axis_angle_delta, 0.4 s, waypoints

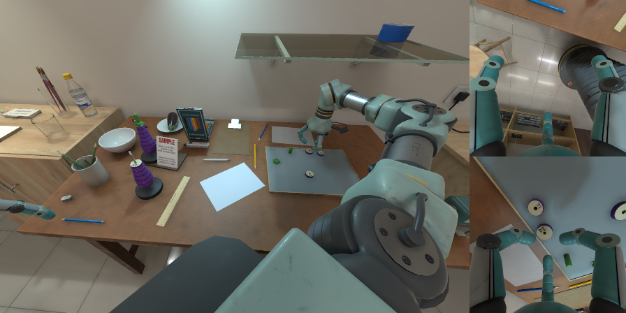R 312 -706 52, 0 0 -100, 26 97 0, 41, tips 0 -29 133, 25 14 133, -25 14 133. L 480 199 211, 0 0 -100, 0 -100 0, 142, tips 0 82 147, 71 -41 147, -71 -41 147. Base. Head -41 43. Camera 87 -57 546, 55 -48 -69, -66 -75 0

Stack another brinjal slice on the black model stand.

right position: 0.1 -0.8 -1.1; rotation: -0.95 -0.32 -0.04 0.5; gripper: 4.1; thumb: 0.0 0.0 0.0; index: -0.1 0.0 0.0; middle: 0.0 0.0 0.0
left position: 0.0 0.0 0.0; rotation: -0.84 0.54 -0.10 0.1
base: 0.0 0.0 0.0
